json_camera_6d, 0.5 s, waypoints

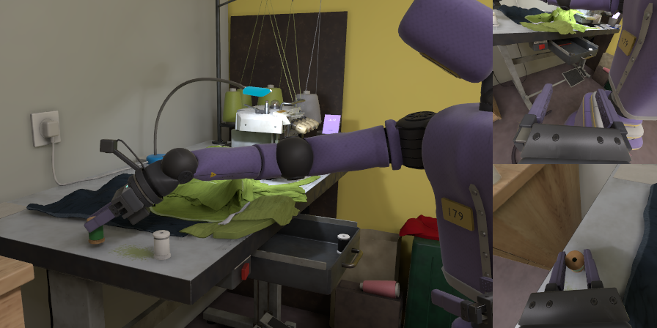R -266 100 835, -84 54 0, -13 -21 97, 26. L 280 164 608, -33 -3 94, 94 -13 33, 68. Camera 447, 0 -98 -22
{"right": {"position": [-0.266, 0.100, 0.835], "rotation": [-0.528, -0.812, -0.248, -0.132, -0.210, 0.969], "gripper": 0.026}, "left": {"position": [0.280, 0.164, 0.608], "rotation": [-0.109, -0.991, -0.073, 0.937, -0.127, 0.327], "gripper": 0.068}}

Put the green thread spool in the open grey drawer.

{"right": {"position": [-0.256, 0.070, 0.830], "rotation": [-0.528, -0.812, -0.249, -0.133, -0.210, 0.968], "gripper": 0.001}, "left": {"position": [0.280, 0.164, 0.608], "rotation": [-0.109, -0.991, -0.072, 0.937, -0.127, 0.327], "gripper": 0.068}}
